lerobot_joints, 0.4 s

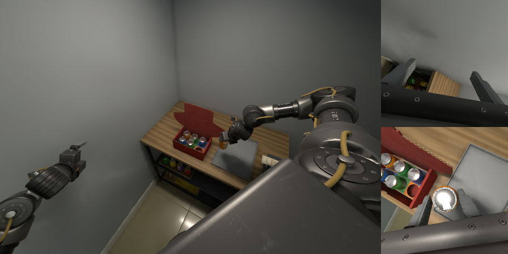R joints 70 75 -101 121 -47 -45 -39, 438 -472 201, 46 -16 -87, -33 -95 1, 52. L joints 29 29 -29 109 -32 -61 -49, 647 213 292, 82 -14 -55, 43 -47 77, 110. Torso joints 916. Base. Head -31 46. Camera 119 -42 813, 60 -36 -72, -51 -86 0
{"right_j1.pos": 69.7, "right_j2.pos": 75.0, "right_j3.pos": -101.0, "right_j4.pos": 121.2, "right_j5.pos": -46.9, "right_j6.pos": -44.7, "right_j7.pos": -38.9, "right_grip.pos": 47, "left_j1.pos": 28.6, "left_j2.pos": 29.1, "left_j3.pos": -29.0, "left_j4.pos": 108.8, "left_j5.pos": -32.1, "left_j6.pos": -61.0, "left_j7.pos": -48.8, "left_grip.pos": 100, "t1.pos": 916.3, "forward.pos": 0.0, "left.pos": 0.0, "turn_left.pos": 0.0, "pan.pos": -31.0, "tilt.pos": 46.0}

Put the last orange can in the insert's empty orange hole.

{"right_j1.pos": 72.3, "right_j2.pos": 59.5, "right_j3.pos": -98.5, "right_j4.pos": 115.8, "right_j5.pos": -58.1, "right_j6.pos": -45.1, "right_j7.pos": -28.2, "right_grip.pos": 42, "left_j1.pos": 28.5, "left_j2.pos": 29.1, "left_j3.pos": -28.9, "left_j4.pos": 108.9, "left_j5.pos": -32.1, "left_j6.pos": -60.9, "left_j7.pos": -48.8, "left_grip.pos": 100, "t1.pos": 916.4, "forward.pos": 0.0, "left.pos": 0.0, "turn_left.pos": 0.0, "pan.pos": -30.8, "tilt.pos": 46.1}
